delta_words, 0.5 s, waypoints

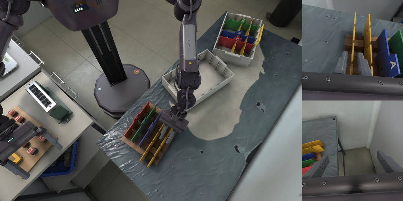R -370 536 47, 55 63 -55, -71 1 -70, 110. L 21 746 154, -40 68 -62, -83 0 55, 22. Base. Camera 825, -5 91 41, 100 5 0

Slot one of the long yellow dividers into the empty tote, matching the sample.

R right 0 tipaway 0 L right 1 down 4 tipaway 0 close 22 B500500500
